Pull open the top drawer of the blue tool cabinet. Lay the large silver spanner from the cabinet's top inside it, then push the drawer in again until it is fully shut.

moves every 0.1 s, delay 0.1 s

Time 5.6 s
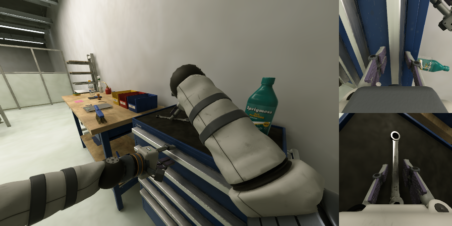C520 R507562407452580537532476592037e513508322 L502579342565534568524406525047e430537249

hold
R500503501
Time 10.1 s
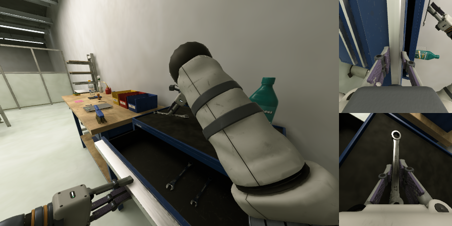C520 R503553399454579539534475591017e512498314 L469578308564532569522405524028e398537214

R464496462499504500500e465492461
R461499460499504499500e466495457 L500501501498500502500
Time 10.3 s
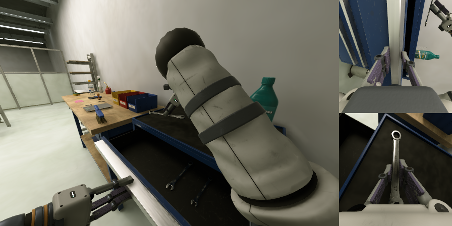C520 R495552390455579541537475589017e502494303 L470578308564533569522405524028e398537214

R460500459499504499500e468498454
R460501459499504500500
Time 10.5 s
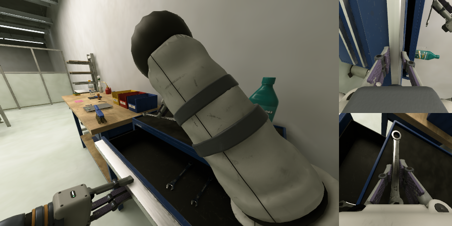C520 R486551381457579543540474588017e495493292 L470578308564533569522405524028e398537215

R461502460499504500500e483497455
R461503461498504500500e502485459 L500501500
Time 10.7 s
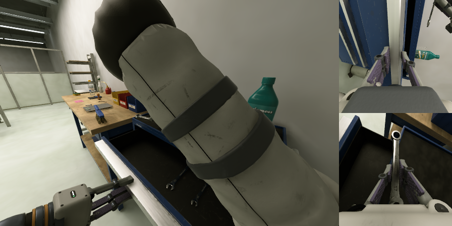C520 R480551375458579544542474587017e492494287 L470578308564533569522406524028e398537215

R465507465499503500500e516478468
R472514471500502500500e516483479
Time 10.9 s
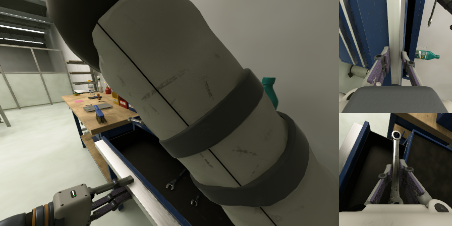C520 R472553367459580545545475586017e492491278 L470578308564533569522406524028e398537215

R479524479e512490493
R487534487499501501500e512493510
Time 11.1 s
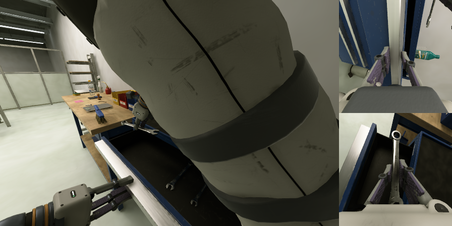C520 R466558361460580546546474585017e496487273 L470578308564533569522406524028e398537215

R493540493e517492525
R497546497e518495537
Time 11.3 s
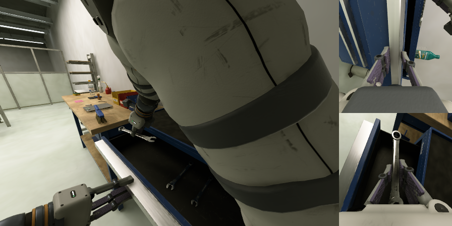C520 R464564359460579546547475585017e497486274 L470578308564533569523406524028e398537214

R500549498e511504540
R502550499e491516528
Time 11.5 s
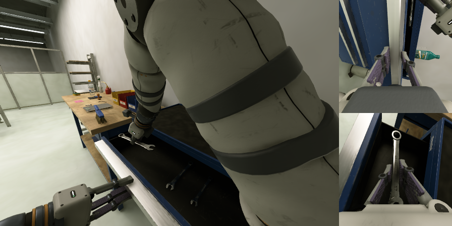C520 R463577359460579546547475585017e502486285 L469579308564533569523406524028e398537214

R502546499e473526513
R501539500e471528508
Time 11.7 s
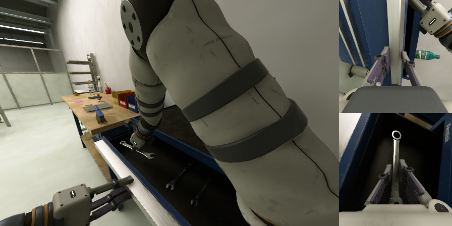C520 R463585358460580545547476585017e500487288 L469578308564533569523406524028e398537214

R501530501e480522508
R501521502e488515507
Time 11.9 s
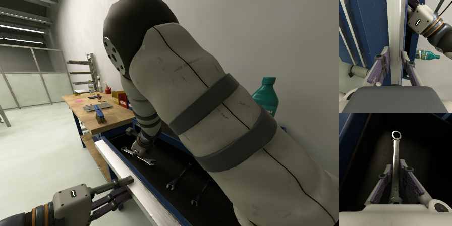C520 R464594358460580545547476585017e492495290 L470578308564533569523406524028e398536214

R501515501e494510507
R501510500e499504506
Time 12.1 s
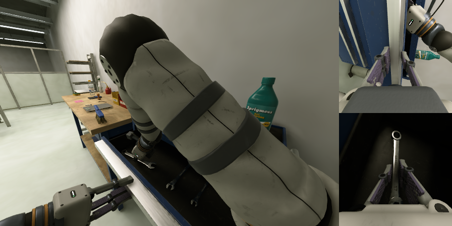C520 R464597359460580545547476585017e491497291 L469578308564533569523406524028e398536214

R501504501500500500500e501501504
hold
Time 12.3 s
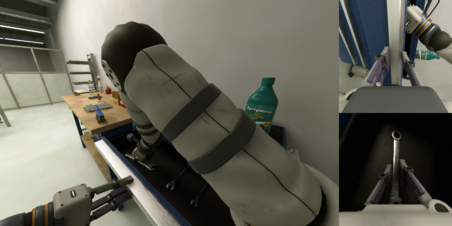C520 R464598359460579545547475585017e491498293 L469579308564533569523406524028e398537215

hold
R500500500
hold
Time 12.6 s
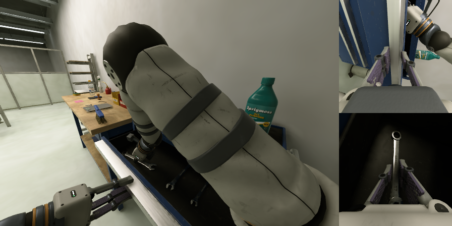C520 R464598359460580545547475585017e491498293 L469579308564533569523406524028e398537215

hold
hold
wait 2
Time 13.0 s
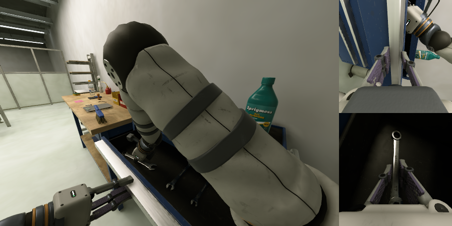C520 R464598359460580545547476585017e491498293 L469578308564533569523406524028e398537215

hold
hold
hold
R500500500500500500519
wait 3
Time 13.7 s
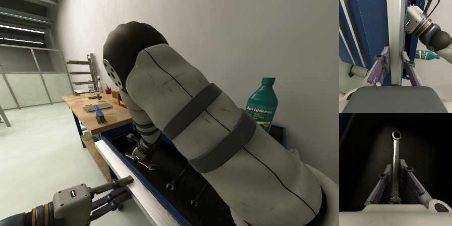C520 R464598359460580545547476585021e491498293 L469578308564533569523406524028e398536215

hold
hold
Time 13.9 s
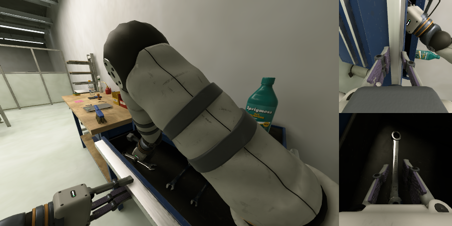C520 R464598359460580545547476585035e491498293 L469578308564533569523406524028e398536215

R500498501
R500493501
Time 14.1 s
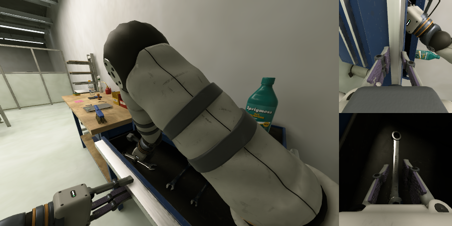C520 R464598359460580545547476585035e491497293 L469578308564533569523406524028e398536215

R499483501
R499474501
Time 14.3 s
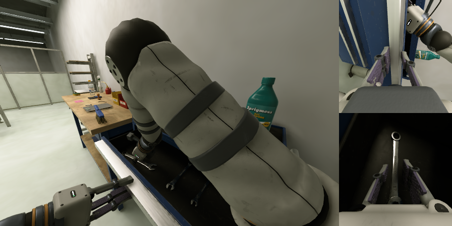C520 R464596359460580545547476585036e492496293 L469578308564533569523406524028e398536215

R498465503
R497458504
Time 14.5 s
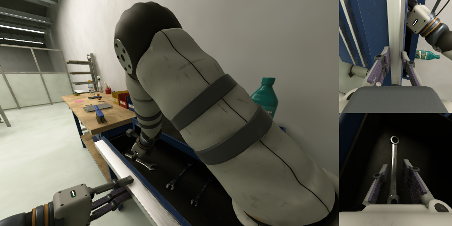C520 R464589359460580545547475585036e501489293 L469578308564533569523406524028e398536215

R495452506501500501506e587479537
R492449510503500503500e579492535
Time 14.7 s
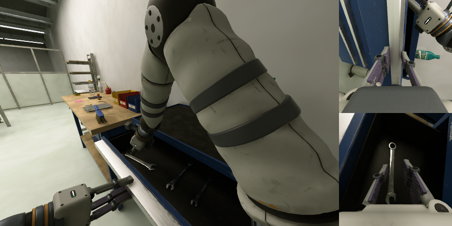C520 R463583360460580545547475585036e509486296 L469578308564533569523406524028e398536215

R489451513504499504516e559504529
R486453516506499506500e544511526
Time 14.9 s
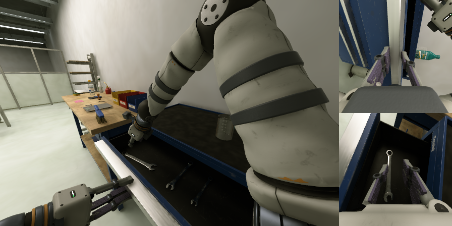C520 R461569362458577548548474584037e532484306 L469578308564533569523406524028e398536214

R484456520507500507521e529512520 L504501504
R484460521508500508500e513507510 L511501511
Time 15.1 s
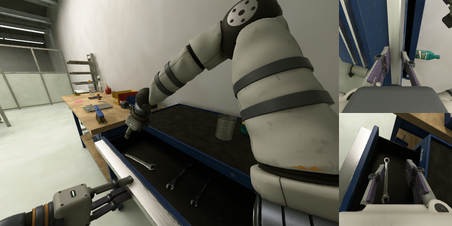C520 R459562365456575550548472583052e536486309 L469579308564533569523406524028e398537215

R485465519508500508508e503502502 L518501519
R487469517507500507500e499499498 L523501525
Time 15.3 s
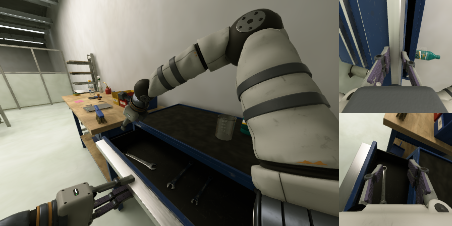C520 R455553369453569554550470582063e539487311 L471579310564533569523406524028e399537217

R491480512505500505500 L526502528
R495490506 L528502530
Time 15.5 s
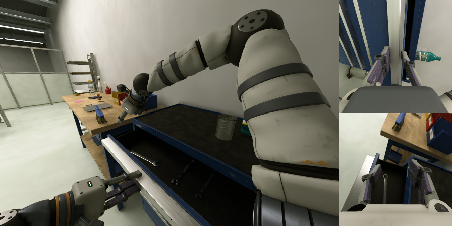C520 R452545373449563558551468580070e539487311 L477578316564533569523406524028e404537226

L529502531
L529502532
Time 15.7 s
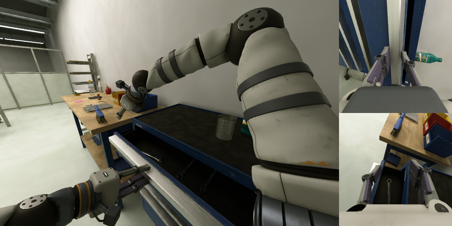C520 R452543374448562559552468579070e539487311 L483578323564533569523406524028e410537233

L527502530
L524502527
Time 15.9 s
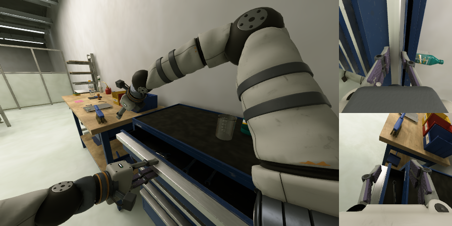C520 R452543374448562559552468579070e539487311 L488578327565533569523406524028e413537236

L520502522
L516502518
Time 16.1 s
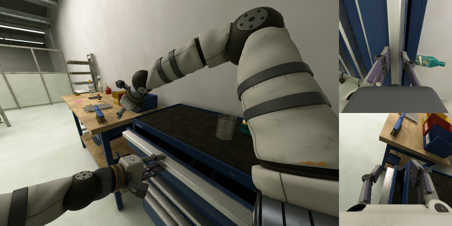C520 R452543374448562559552468579070e539487311 L494578334565533568523406524028e421538244

L513502515
L510502512
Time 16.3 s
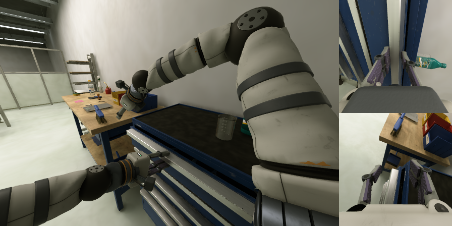C520 R452543374448562559552468579070e539487311 L498578338565533568523406524028e425538246

L508502509
L506502507
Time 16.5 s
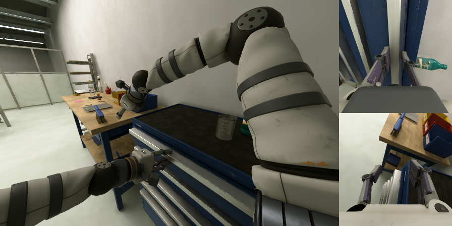C520 R452543374448562559552468579070e539487310 L500578340565533568523406524028e427538248

L504502506
L503502504
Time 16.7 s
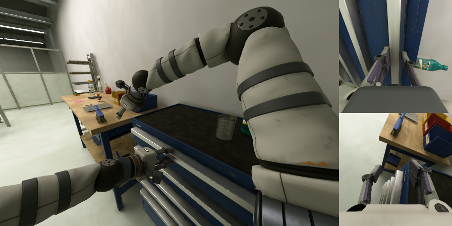C520 R452543374448562559552468579070e539487310 L501578342565533568523406524028e429538249

L502502503
hold
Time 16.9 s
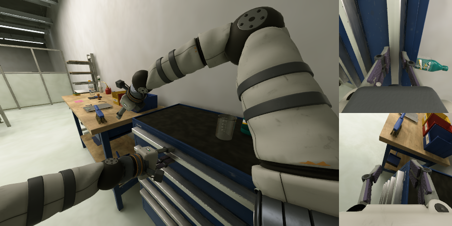C520 R452543374448562559552468579070e539487311 L502578342565533568523406524028e430538249

hold
hold
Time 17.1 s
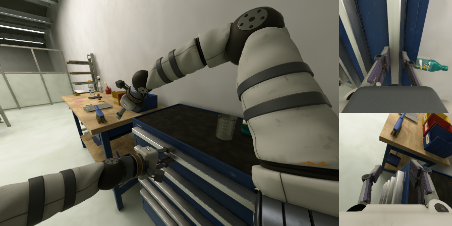C520 R452543374448562559552468579070e539487311 L502578342565533569523406524028e430538249

hold
R501501502
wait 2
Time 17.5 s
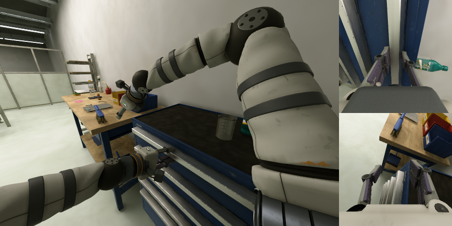C520 R452543374448562559552468579070e539487311 L502578342565533569523406524028e430538249

hold
L500501501500500500500
hold
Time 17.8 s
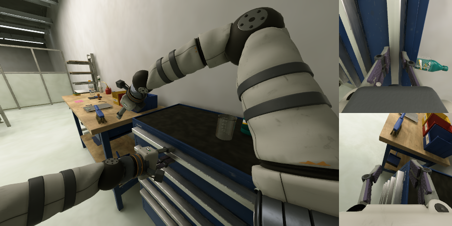C520 R452543374448562559552468579070e539487311 L502578342565533569523406524028e430538249

R500501501
hold
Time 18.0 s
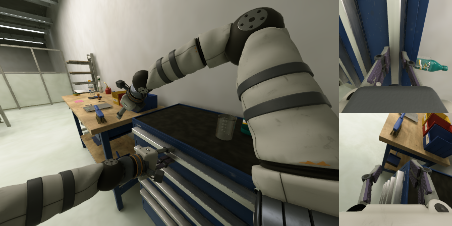C520 R452544374448562559552468579070e539487311 L502578342565533569522406524028e429539249

L500500500500500500500
hold
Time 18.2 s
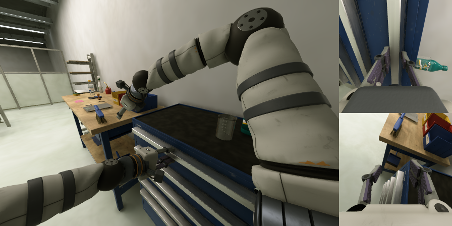C520 R452544374448562559552468579070e539487311 L502578342565533569522405524028e429539249

hold
hold
L500500500500500500516
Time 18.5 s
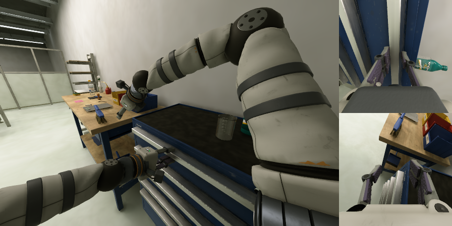C520 R452544374448562559552468579070e539487311 L502578342565532569522405524028e429539249

hold
hold
hold
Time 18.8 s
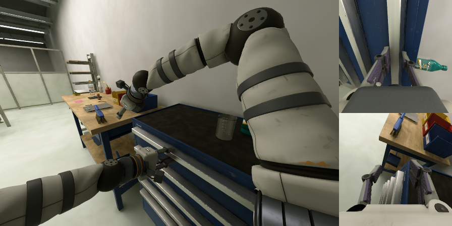C520 R452544374448562559552468579070e539487311 L502578342565532569522405524028e429539248

hold
hold
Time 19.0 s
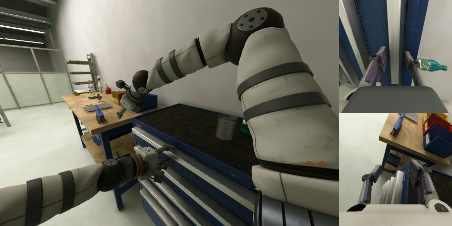C520 R452544374448562559552468579070e539487311 L502578342565532569522405524044e429539248

L499500499499500501500
L493498494498500502500
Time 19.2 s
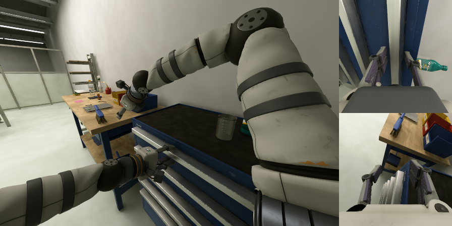C520 R452544374448562559552468579070e539487311 L501578342565533569522405524044e429539248

L487494487498500501511
L481490480
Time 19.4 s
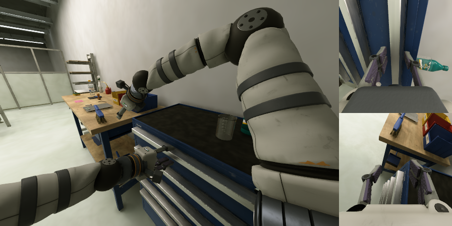C520 R452544374448562559552468579070e539487310 L500578340564535569524406525044e428537248

L478488475500500500525
L475486474
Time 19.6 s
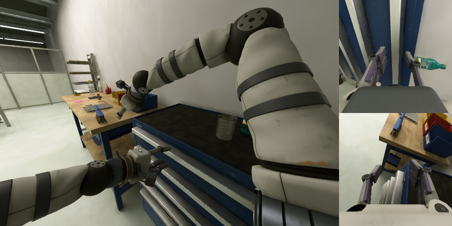C520 R452544374448562559552468579070e539487311 L494575334564535569523406526066e421533242

L475486474500501500514
L479488477
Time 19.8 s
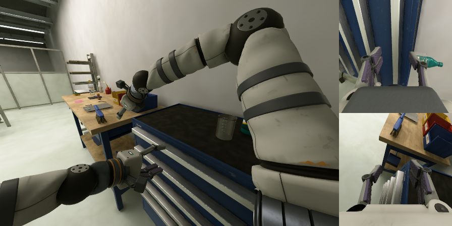C520 R452544374448562559552468579070e539487311 L489572329564535569524406526079e415530237

L484492482
L491495490
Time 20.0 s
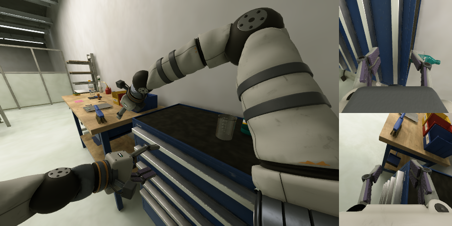C520 R452544374448562559552468579070e539487311 L486570325564535569524406526080e413529234

hold
hold
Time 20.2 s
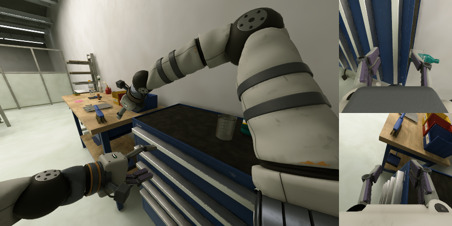C520 R452544374448562559552468579070e539487311 L484569324564535568524406526080e411527232

hold
hold
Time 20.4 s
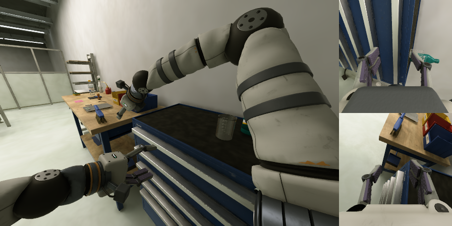C520 R452544374448562559552468579070e539487311 L484569324564535568524406526080e411527232

hold
hold
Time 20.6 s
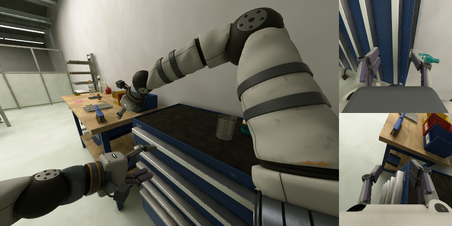C520 R452544374448562559552468579070e539487311 L484569324564535568524406526080e411527232

hold
hold
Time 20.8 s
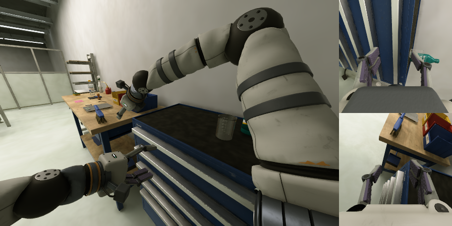C520 R452544374448562559552468579070e539487311 L484569324564535568524406526080e411527232

hold
hold
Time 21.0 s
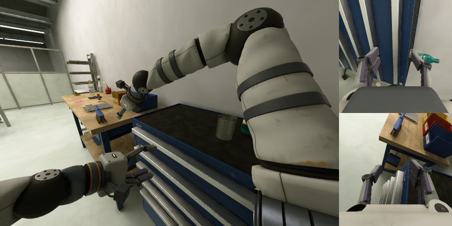C520 R452544374448562559552468579070e539487311 L484569324564535568524406526080e411527232

done
